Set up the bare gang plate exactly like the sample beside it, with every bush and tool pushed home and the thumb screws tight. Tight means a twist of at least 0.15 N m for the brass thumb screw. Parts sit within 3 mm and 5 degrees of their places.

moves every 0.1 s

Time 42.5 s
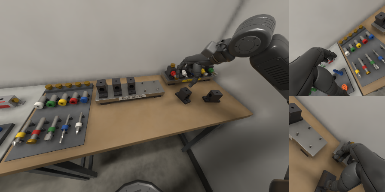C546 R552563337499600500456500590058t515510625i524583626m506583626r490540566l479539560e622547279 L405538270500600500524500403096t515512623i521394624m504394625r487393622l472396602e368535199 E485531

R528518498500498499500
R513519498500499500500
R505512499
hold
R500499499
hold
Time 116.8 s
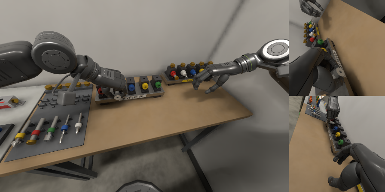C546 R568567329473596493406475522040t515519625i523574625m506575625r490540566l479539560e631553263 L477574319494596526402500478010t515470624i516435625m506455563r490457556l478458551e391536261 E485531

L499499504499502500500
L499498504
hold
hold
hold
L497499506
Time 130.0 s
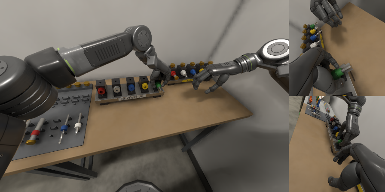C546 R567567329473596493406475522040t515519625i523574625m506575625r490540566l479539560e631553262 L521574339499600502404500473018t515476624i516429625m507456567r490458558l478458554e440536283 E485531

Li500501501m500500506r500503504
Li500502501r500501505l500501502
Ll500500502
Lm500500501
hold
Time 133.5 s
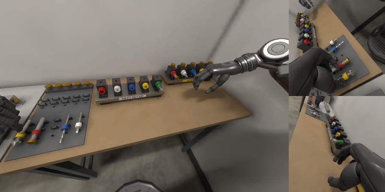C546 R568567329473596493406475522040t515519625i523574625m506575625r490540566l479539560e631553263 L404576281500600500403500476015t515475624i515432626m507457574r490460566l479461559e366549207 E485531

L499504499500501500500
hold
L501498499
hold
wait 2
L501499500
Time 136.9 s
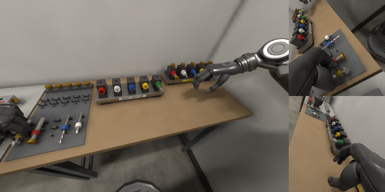C546 R568567329473596493406475522040t515519625i523574625m506575625r490540566l479539560e631553263 L404585281500600500403500474005t515469624i516441626m507456566r491460558l479460553e365551205 E485531

hold
L499499499m500500497l500499498
hold
Lm500499498r499499499l500499499
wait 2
L499490498r500498499
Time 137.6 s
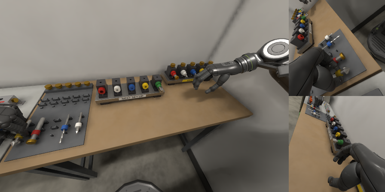C546 R568567329473596493406475522040t515519625i523574625m506575625r490540566l479539560e631553263 L404585281500600500403500474005t515469624i515441626m507455563r490459556l478459551e365551204 E485531

L502481499
L517479505
L534481511e502491524
L545485514
L549487515
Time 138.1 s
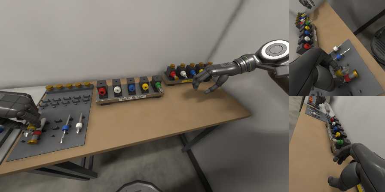C546 R568568329473596493406475522040t515519625i523574625m506575625r490540566l479539560e631553263 L416577286500600500403500474006t516469624i516441626m507455563r490457556l478459551e366549214 E485531

L551490516
L551490516500500500500e509489538
L551492516
L551495516
L551497515
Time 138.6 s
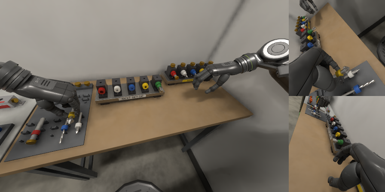C546 R568567329473596493406475522040t515519625i523574625m506575625r490540566l479539560e631553263 L447572295499600499403499475006t516469624i516441626m507455563r490457556l478459551e372544235 E485531

L551499515e521492540
L551500516e524490539
L551499517502500500500e528490539
L550499516e530491537
L550499516e533493536
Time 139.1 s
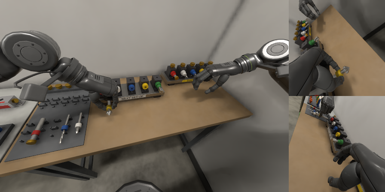C546 R568567329473596493406475522040t515519625i523574625m506575625r490540566l479539560e631553263 L475573305499600500403499475006t516469624i516441626m507455563r490457556l478459551e386538256 E485531

L550500516e536493534
L551500516e538493531
L551500516e541493529
L549499516e541494525
L542499516e538496520
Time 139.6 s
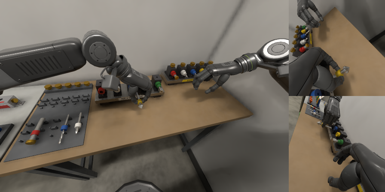C546 R568567329473596493406475522040t515519625i523574625m506575625r490540566l479539560e631553262 L503573314499600500403499475006t516469624i516441626m507455563r490457556l478459551e408534273 E485531

L533498515502500499500
L518499515
L506499515
L499498509
L499498502
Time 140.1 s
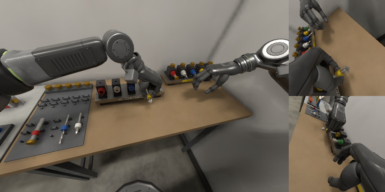C546 R567567329473596493406475522040t515519625i523574625m506575625r490540566l479539560e631553262 L510573321500600502403500475006t516469624i516441626m507455563r490457556l478459551e419535278 E485531

hold
hold
L499499501499501500500
L499499503499502500500
L499499503
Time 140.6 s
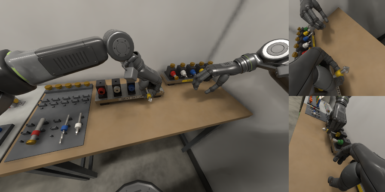C546 R567567329473596493406475522040t515519625i523574625m506575625r490540566l479539560e631553262 L510574322500600501403500476006t516469624i516441626m507455563r490457556l478459551e419536279 E485531

L498499502
L498498503499500500500
L499498503
hold
hold
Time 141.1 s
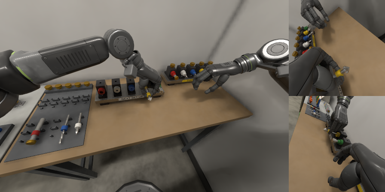C546 R567567329473596493406475522040t515519625i523574625m506575625r490540566l479539560e631553262 L509574323500600500403499476006t516469624i516441626m507455563r490457556l478459551e420536279 E485531

hold
L497499505
L495499512
L495499515
L495498516
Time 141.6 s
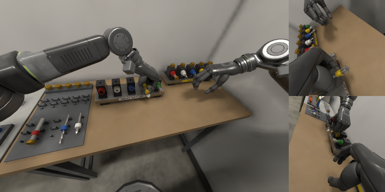C546 R567567329473596493406475522040t515519625i523574625m506575625r490540566l479539560e631553262 L508574329500600500403499476006t516469624i516441626m507455563r490457556l478459551e422538280 E485531

L496498515t501481494
L496499513
L496499510
L498498506t501486496i503515495e505498501
L499498502t500495499i501505499
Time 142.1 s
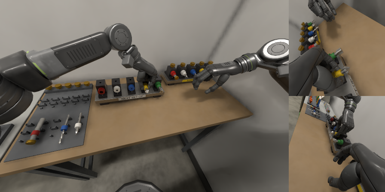C547 R567567328473596493406475522040t515519625i523574625m506575625r490540566l479539560e631553262 L507573334500600499403499477006t516469624i516441626m507455563r490457556l478459551e425538281 E485531

Lt499500500i500499500
Lt499501500i499498500
Lt499501500
Lt499502500i499498500
Lt499505499i499493499m500500502r500501501l500501501
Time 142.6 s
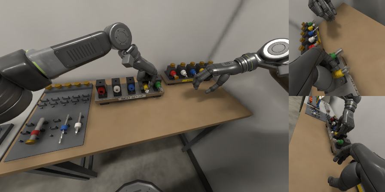C547 R567567329473596493406475522040t515519625i523574625m506575625r490540566l479539560e631553262 L507573335500600500403499477010t517472625i515438626m507455563r490457556l478459551e426538281 E485531

Lt498508499i499490499r500501502l501502503
Lt498508499i500490499m500501507r500502506l500502505
L499499499t499503500i500496500m500501504r500501504
Lt499498500i500501500m499501508
Lr500502503l501500502
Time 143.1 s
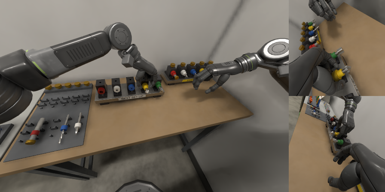C547 R567567328473596493406475522040t515519625i523574625m506575625r490540566l479539560e631553262 L506573335500600500403500476019t515478624i515430625m506457571r490459561l478461556e426538281 E485531

Lt500497500m500500502r500502503
Lm500500502r500501503
Lr500500502l500500502
L499497498
L499489496r500500502l500500502
L498480493t500499500i500501500r500499502
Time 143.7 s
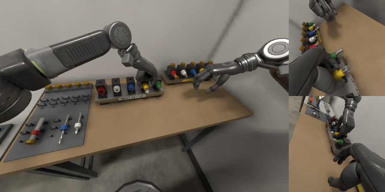C547 R568567328473596493406475522040t515519625i523574625m506575625r490540566l479539560e631553262 L506572334500600500403500476017t515476624i515430625m506457574r490461565l479461559e425537281 E485531

L488480487t501497500i501504500r500499501
L476486480t500499500i500501500
L464493476t501495499i501505499e462497484
L458498473t500501500i500499500e457500480
L456501472e456505477
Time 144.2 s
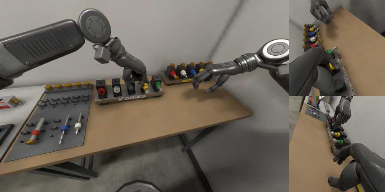C546 R567567329473596493406475522040t515519625i523574625m506575625r490540566l479539560e631553262 L492566325500600501403500476012t515472623i516434625m506457574r490460566l479461560e409535274 E485531

L457502472i499498501e459506475
L457501472500500500500e461505472
L456502471
L456503472
L455502472499500500500
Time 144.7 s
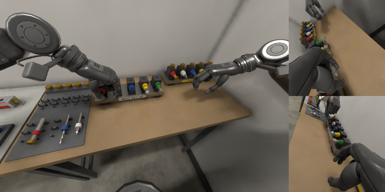C546 R568568329473596493406475522040t515519625i523574625m506575625r490540566l479539560e631553263 L469568310500600501403500476015t515475624i515431626m506457574r490460566l479461560e388539258 E485531

L456501472e470507464
L456502472e472506461
L456501472
L457502473
L460507475499499500500
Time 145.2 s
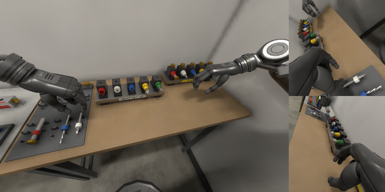C546 R568567329473596493406475522040t515519625i523574625m506575625r490540566l479539560e631553263 L446569295500600501403500476015t515475624i515431626m506457574r490460566l479461560e373544237 E485531

L465512478
L477517485
L488518492
R500499499 L496512497
hold
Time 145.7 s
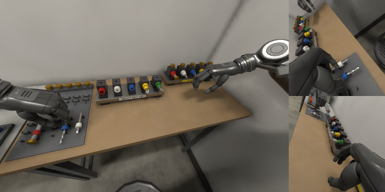C546 R568567329473596493406475522040t515519625i523574625m506575625r490540566l479539560e631553263 L435577289500600500403500475015t515475624i515431626m506457574r490460566l479461560e368549225 E485531

hold
hold
L499508499e500499499
L499516499500500501500
L499519499
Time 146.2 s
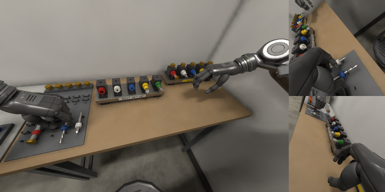C546 R568567329473596493406475522040t515519625i523574625m506575625r490540566l479539560e631553263 L435581289499600500403499475015t515475624i515431626m506457574r490460566l479461560e368549224 E485531

L500517499
L499510499
hold
L500499499
Lt500498501i500504500
Lt500496501i500506500
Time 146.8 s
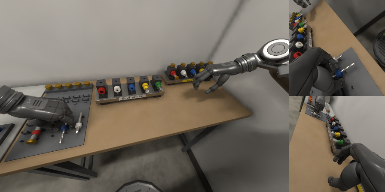C546 R568567329473596493406475522040t515519625i523574625m506575625r490540566l479539560e631553263 L435585289499600500403499475015t515475624i515432626m506457574r490460566l479461560e368551223 E485531

Lt500495500i500507499
Lt500494500i501507500
Lt500494500i501506500
Li500501500
Lt501494498i501507497
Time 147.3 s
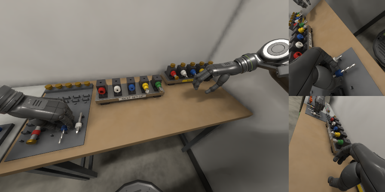C546 R568567329473596493406475522040t515519625i523574625m506575625r490540566l479539560e631553263 L435585289499600500403499475006t515469625i516439626m506457574r490460566l479461560e368551223 E485531

Lt501487496i502513495m500500497r500500497l500500497
Lt501482493i503519492l501500497
Lt502482493i503518493m500500497
Lt502481493i503519493m500500497r500500497l501499497
Li503518494m500500497
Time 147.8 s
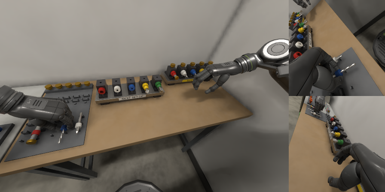C546 R568567329473596493406475522040t515519625i523574625m506575625r490540566l479539560e631553263 L435585289499600500403499475004t515468624i516440625m506456570r490460563l479461556e368551223 E485531

Lt502482494m500500497r500500497
L499498499m500500497r500500497l500500498
L499491499
L502483500m500500497r499499497l500500498
L513479504
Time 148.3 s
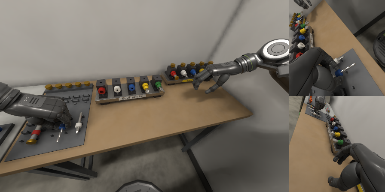C546 R568567329473596493406475522040t515519625i523574625m506575625r490540566l479539560e631553263 L435582289499600500403499475005t515468624i516440625m506456566r491460558l479460553e368550224 E485531

L524478508m500500497l500499498
L534480513e512488533
L541484515m500499498r500499499l500499499e516486537
L545489516e519488539
L546492516e522489539
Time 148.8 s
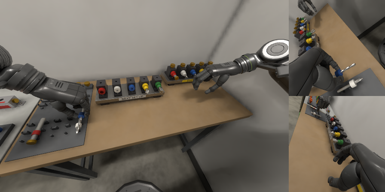C546 R568567329473596493406475522040t515519625i523574625m506575625r490540566l479539560e631553263 L454573296499600500403499475005t515468624i516440625m507455563r490459557l478459551e375544242 E485531

L545496516r500498499e524491537
L545498516e526492535
L545500516501499499500e529493534
L545500516e532493533
L544500516
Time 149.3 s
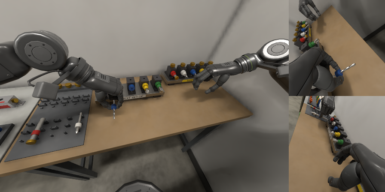C546 R568567329473596493406475522040t515519625i523574625m506575625r490540566l479539560e631553262 L479573305499600499403499474005t515468624i516440626m507455563r490457556l478459551e391539261 E485531

L541500515
L532500515
L522499516
L510499516
L501499514
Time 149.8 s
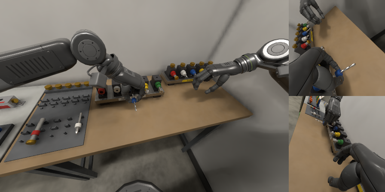C546 R568567329473596493406475522040t515519625i523574625m506575625r490540566l479539560e631553262 L494573315499600500403499474005t515468624i516440626m507455563r490457556l478459551e404538272 E485531

L498499507
hold
hold
L499499501501499500500
L499500502e501497500
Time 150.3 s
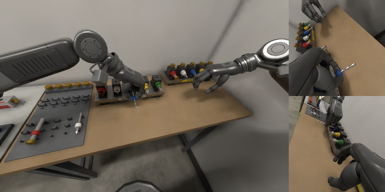C546 R568567329473596493406475522040t515519625i523574625m506575625r490540566l479539560e631553262 L494573317500600500403500474005t515468624i516440626m507455563r490457556l478459551e405539272 E485531

L498500503
L498500503500499500500
L499499503
L499499502
hold
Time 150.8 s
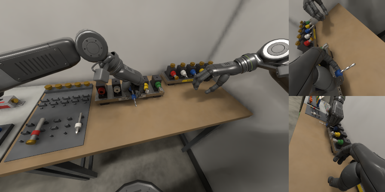C546 R568567329473596493406475522040t515519625i523574625m506575625r490540566l479539560e631553262 L494574319500600500404500473005t515468624i516440626m507455563r490457556l478459551e406538273 E485531

L499498499
L499498499
hold
L499499500
L498499505
L496499511
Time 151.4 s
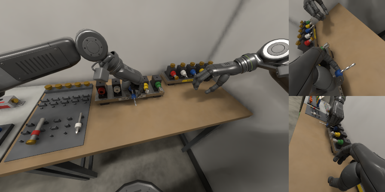C546 R568567329473596493406475522040t515519625i523574625m506575625r490540566l479539560e631553262 L493574321500600500404500473005t515468624i516440626m507455563r490457556l478459551e406538273 E485531

L495499514
L496499515
L496499515
L496498514
L496498510
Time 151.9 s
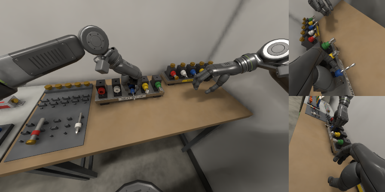C546 R568567329473596493406475522040t515519625i523574625m506575625r490540566l479539560e631553262 L491574329500600500404500473005t515468624i516440626m507455563r490457556l478459551e410540275 E485531

L497499506t502486496i503514495
L498499503t501495499i501505499
Lt499500500i500499500
Lt499501500i499499500
L499499500t499502500i499498500
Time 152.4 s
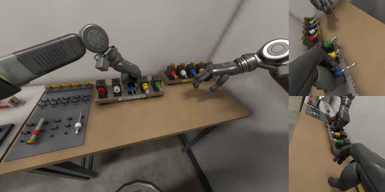C546 R568567329473596493406475522040t515519625i523574625m506575625r490540566l479539560e631553263 L491574331500600500404500473008t516470625i516439626m507455563r490457556l478459551e410540276 E485531

Lt499502500i499498500
Lt499505500i499493500m500500502r500501501l500501501
Lt499507499i499491499r500501502l501502503
Li499492499m500501507r500502506l501502505
Lt499502500i499497500m500501504r500501504l500501503
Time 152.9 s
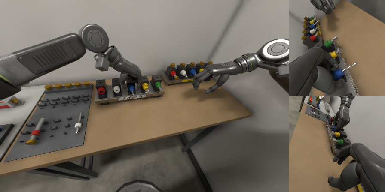C546 R568567329473596493406475522040t515519625i523574625m506575625r490540566l479539560e631553262 L491574331500600500404500473019t515477624i515429625m507456567r490459560l479461555e410540276 E485531

Lt500499500i500501500m500500506r500503504l500500502
Lm500500505r500502504l500500502
Lt500498500m500500505
hold
Lr500499501l500500502
L500497498r500499501
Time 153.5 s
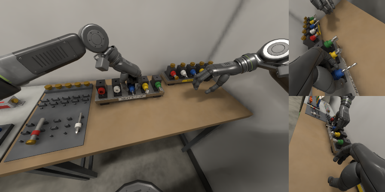C546 R568567329473596493406475522040t515519625i523574625m506575625r490540566l479539560e631553262 L491574331500600500404500473016t515475624i515431625m507456574r490461565l478461557e410540276 E485531

L500488496r500499501e501493499
L499478493t500501500i500499500l501500501e501487498
L490476486t500496499i500504499e492486493
L479479479t500499500i500501500r500500501
L467487472500501499500t500494499i501506499r499500500
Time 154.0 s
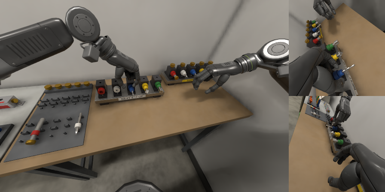C546 R568567328473596493406475522040t515519625i523574625m506575625r490540566l479539560e631553262 L487565326500600501404500473014t515473624i515433625m507456574r490460566l479461559e406535272 E485531

L460494466t501489498i502511498m500500497r500500497l500500498
L458498464t501485496i502515496e461506470
L458499464499501501500t500505501i499495501m499500501r500500501l500500501e463505467
L458499464r500500502l500500502e466505465
L457500464499501500500t499512503e467507461
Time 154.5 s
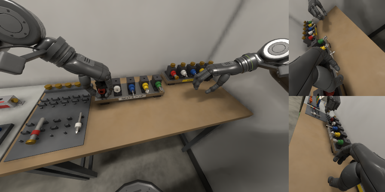C547 R568567328473596493406475522040t515519625i523574625m506575625r490540566l479539560e631553262 L465563307500600501403500474008t516470623i516436624m506456573r490460565l479461559e385538255 E485531

L458502465m500500501
L460506466499501500500
L469516473
L478525481
L488527490500501500500
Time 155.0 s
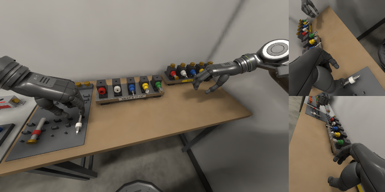C546 R568567329473596493406475522040t515519625i523574625m506575625r490540566l479539560e631553263 L447570292500600500403500475015t515475624i515432625m506456574r490460566l479461560e372545236 E485531

L495524495
L498514498
hold
hold
hold
